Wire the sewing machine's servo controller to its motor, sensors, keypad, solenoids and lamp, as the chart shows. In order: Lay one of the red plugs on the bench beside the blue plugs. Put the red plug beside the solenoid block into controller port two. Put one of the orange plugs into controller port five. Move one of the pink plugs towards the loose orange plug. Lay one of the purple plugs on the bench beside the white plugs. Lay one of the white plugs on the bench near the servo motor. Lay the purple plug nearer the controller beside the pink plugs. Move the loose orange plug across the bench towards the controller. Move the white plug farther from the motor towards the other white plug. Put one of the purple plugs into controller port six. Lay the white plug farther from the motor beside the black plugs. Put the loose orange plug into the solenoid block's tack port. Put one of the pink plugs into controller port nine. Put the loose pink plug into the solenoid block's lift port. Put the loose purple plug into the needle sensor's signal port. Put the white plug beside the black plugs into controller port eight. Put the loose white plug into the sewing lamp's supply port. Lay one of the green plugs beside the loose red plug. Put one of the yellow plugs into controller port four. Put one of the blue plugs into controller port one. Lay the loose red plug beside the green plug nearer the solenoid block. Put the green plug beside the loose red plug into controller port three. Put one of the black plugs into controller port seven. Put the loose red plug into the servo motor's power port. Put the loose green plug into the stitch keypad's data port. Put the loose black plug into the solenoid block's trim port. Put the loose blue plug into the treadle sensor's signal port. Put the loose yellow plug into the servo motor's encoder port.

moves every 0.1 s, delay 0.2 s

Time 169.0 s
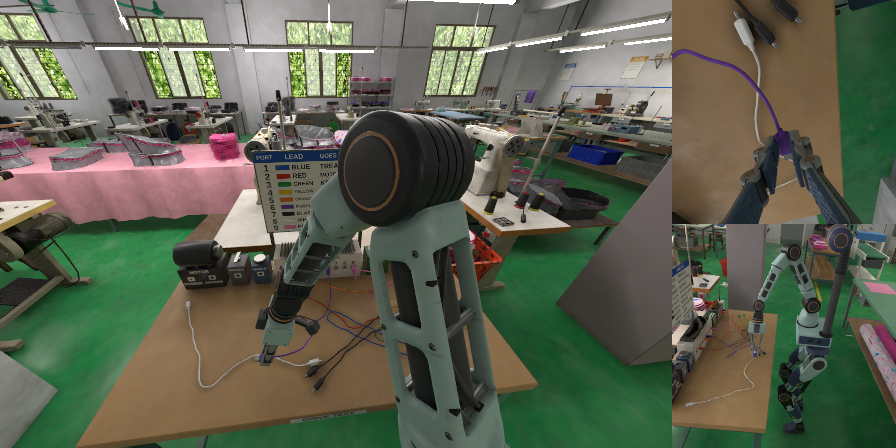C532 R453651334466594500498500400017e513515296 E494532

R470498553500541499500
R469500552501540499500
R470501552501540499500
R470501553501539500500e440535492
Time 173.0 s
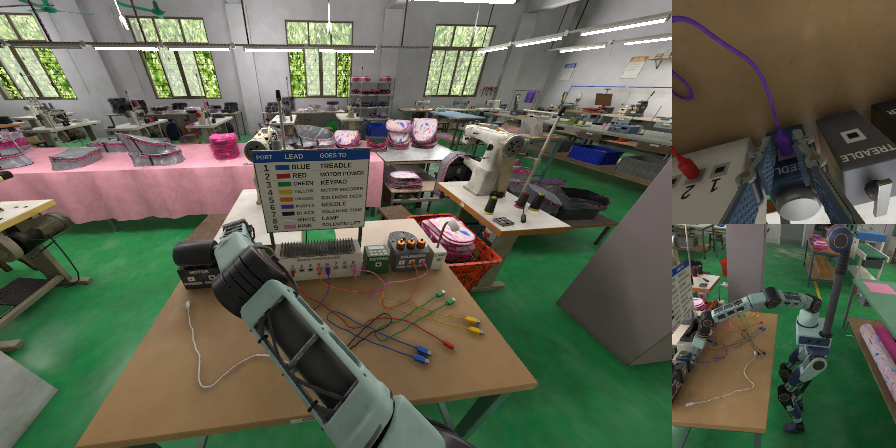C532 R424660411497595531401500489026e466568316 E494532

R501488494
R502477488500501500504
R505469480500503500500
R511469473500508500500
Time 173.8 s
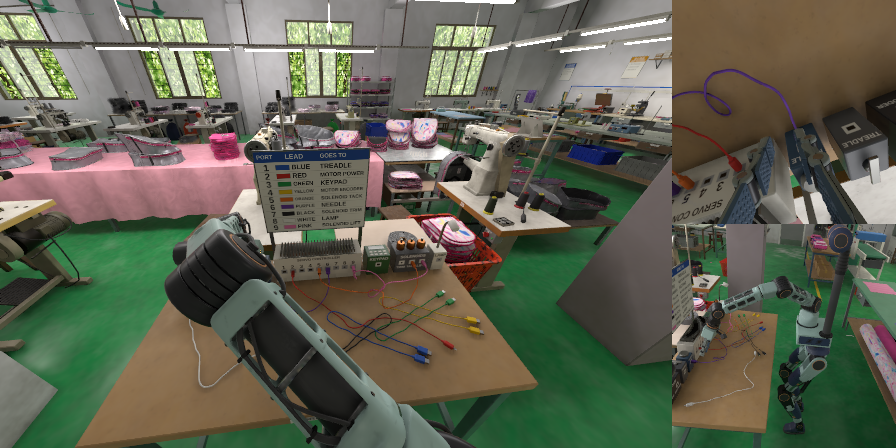C532 R432647396501595532400499507030e465551302 E494532

R541504453500532499500
R540504454499531498500
R540505454499531498500
R539506454500531499500
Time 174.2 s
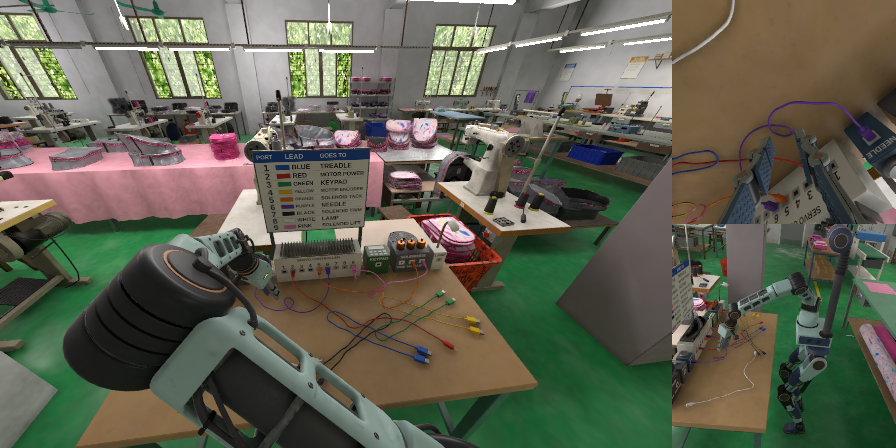C532 R449648376515594529413499550030e462543283 E494532

R539508453500531499500
R540510453499531498500
R538513456499530498500e493506479
R536515458499529499500e493507482
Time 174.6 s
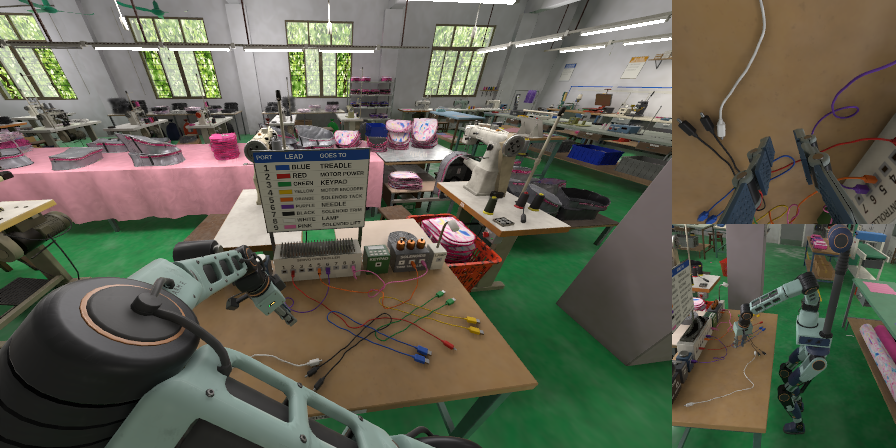C532 R468651354528594518449499586030e461540267 E494532

R527512467499522499500e496504489
R519509477499515499500
R510504489500508499500
R503501497
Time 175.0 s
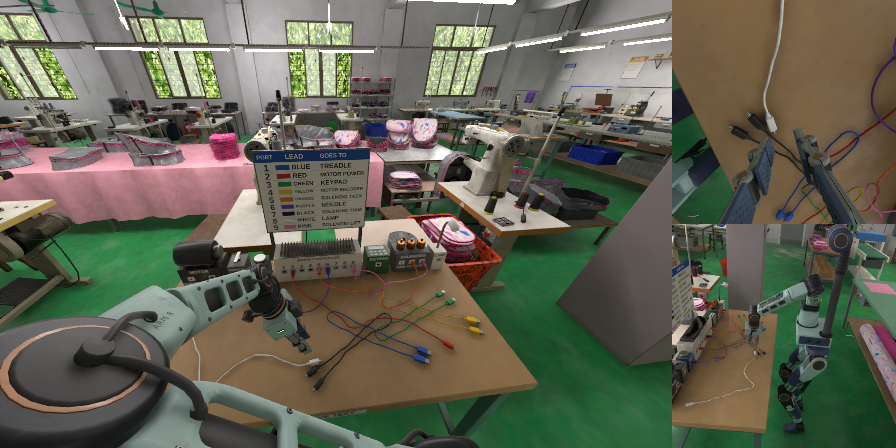C532 R479656340533594508478500597030e459541262 E494532

hold
hold
R492510496499498500490
R484520492500496500500
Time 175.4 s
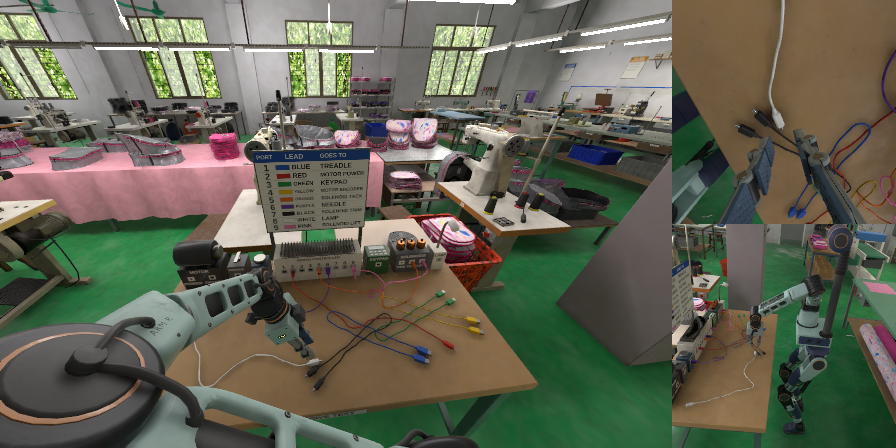C532 R481657338534594507482500598030e459542261 E494532

R481525491500495500500
R482525492500495500500
R490523496
R496519498
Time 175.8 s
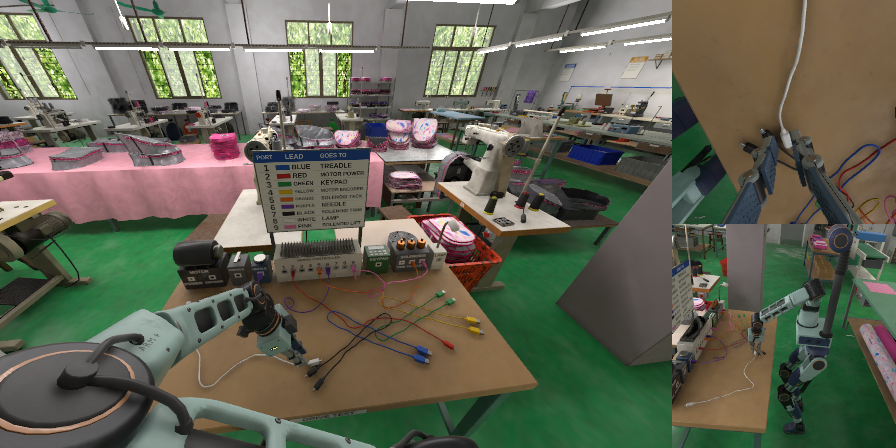C532 R475665335533594508476500597020e456545260 E494532

R502514500
R506509501
R510505502
R512502504
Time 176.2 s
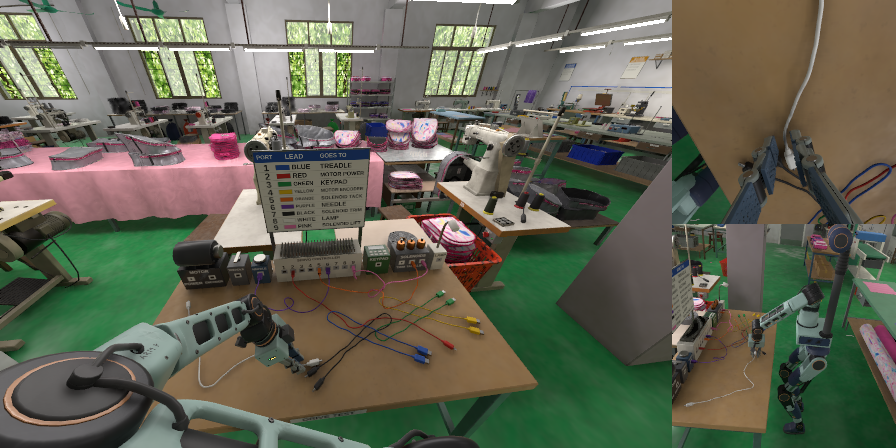C532 R473673334533594508475500597020e453550261 E494532

R513500503
R513499503
R512499503
R511500503
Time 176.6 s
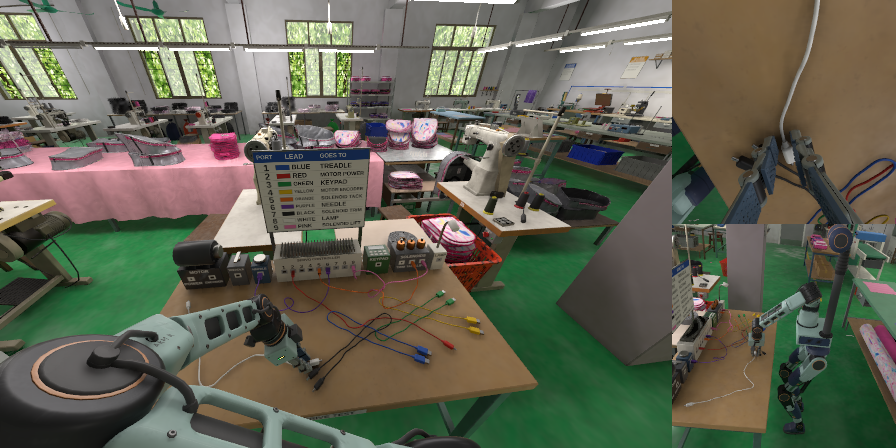C532 R479673336533594508475500597020e454549265 E494532

R507500502
hold
hold
hold
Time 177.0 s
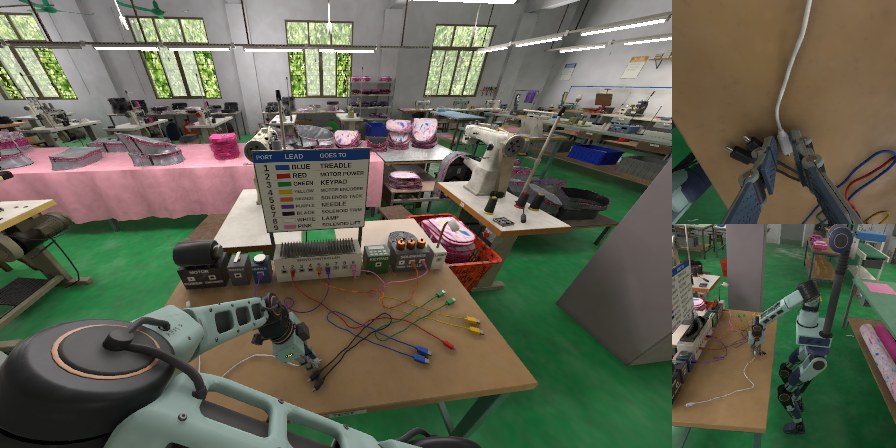C532 R482673337533594508475500597020e455548267 E494532

R500500500500500500480
hold
hold
hold
hold
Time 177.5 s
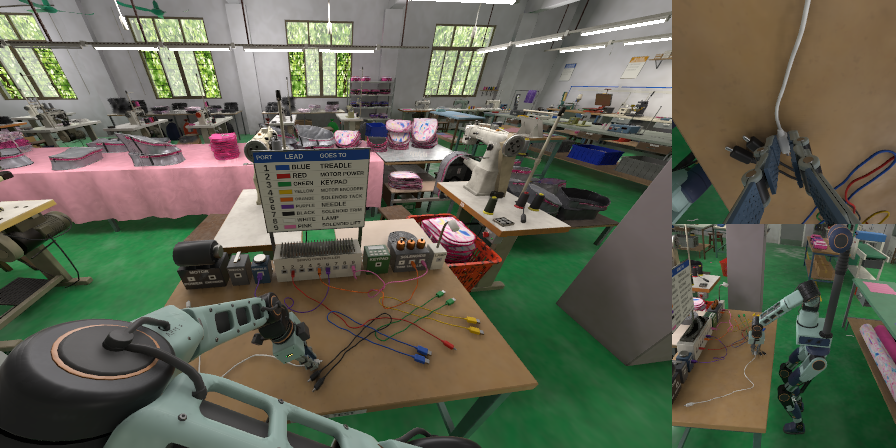C532 R482673337533594509475500597014e455548267 E494532

hold
hold
hold
R500485500500499500500
R500468502500497500500e509484485
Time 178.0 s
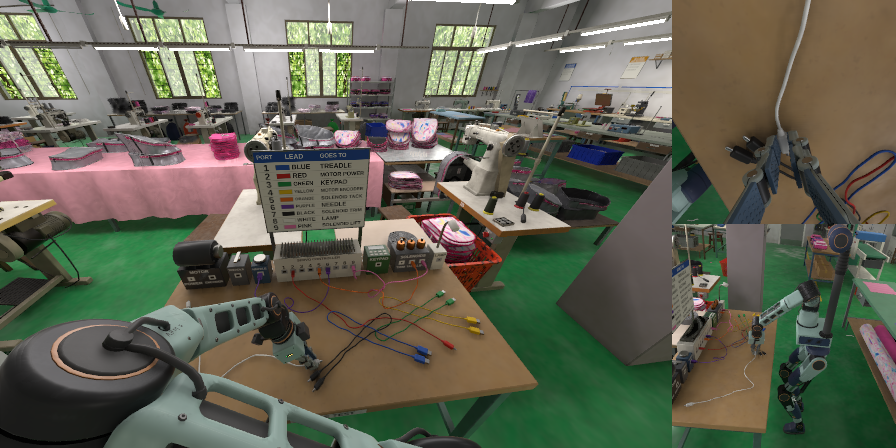C532 R482673337533594509475500597013e455548267 E494532

R501451504500491500500e518473480
R502441508500485499500
R505435513500480499500
R508436519500476499500
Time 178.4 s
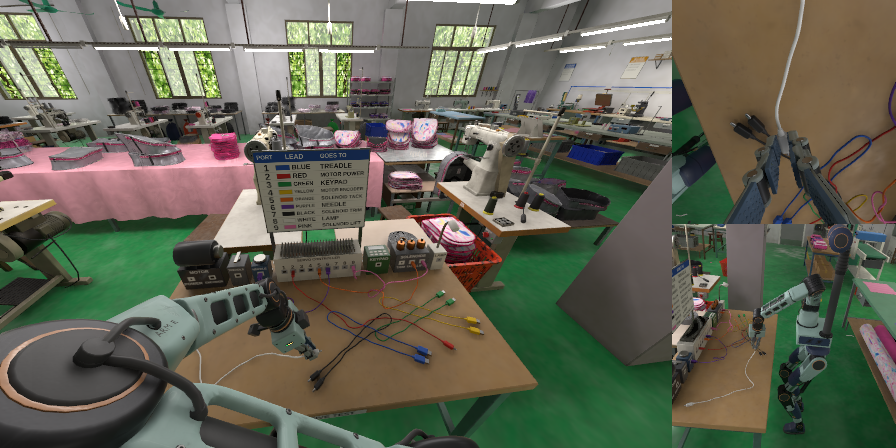C532 R483658338531594512466500594013e460541261 E494532

R514446531500472499500
R520455543500467499500
R525474553500466499500
R528491558501466499500
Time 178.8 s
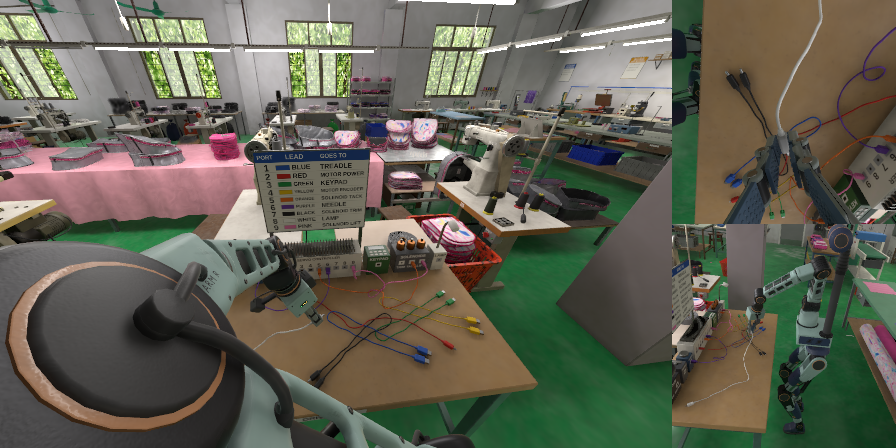C532 R487633349524594522433500574013e478523257 E494532

R529503560501467499500e520496547
R528511558501470500500e509506548
R524518554502474500500e506512551
R522523551502477500500e512513552
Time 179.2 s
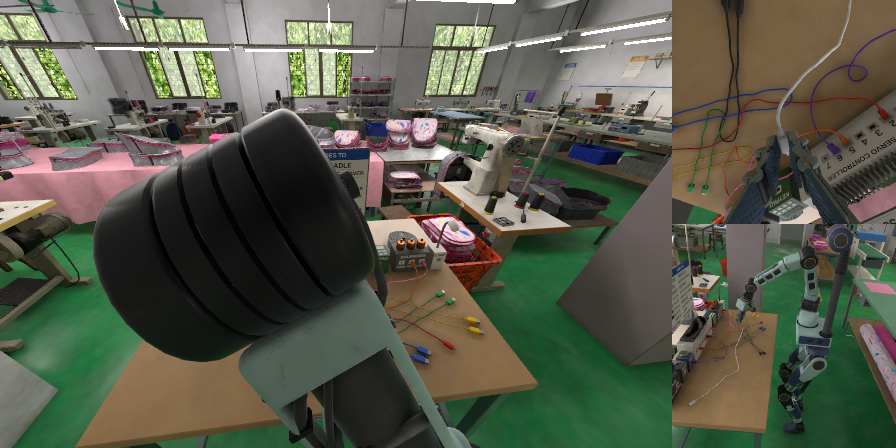C532 R499630373512594531406501534013e491516275 E494532

R518528548501480500500e517516555
R514534546501483501500e519520556
R509537541501487501500
R506537535501490501500
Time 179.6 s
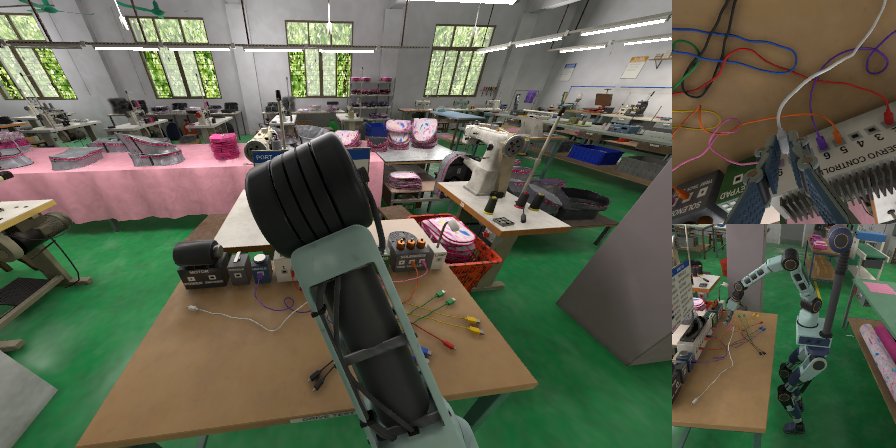C532 R508643397500594533400501499013e497525304 E494532

R502532528501494501500
R499525521
R498516512
R499508505
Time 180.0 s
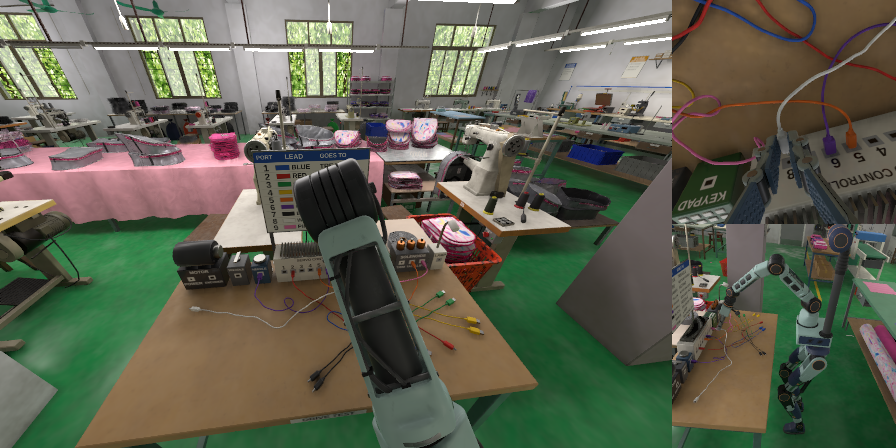C532 R510655408496594533401500489013e500533317 E494532

hold
hold
R500500501
R502501508498500499500
